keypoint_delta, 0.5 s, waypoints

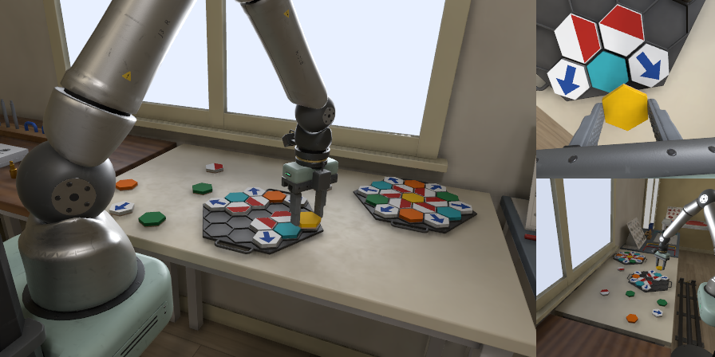R 95 389 723, 0 100 0, 83 0 56, 53. Base. Camera 1295, 1 39 92, 100 -3 0

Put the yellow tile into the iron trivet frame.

R416511582508499501490499499
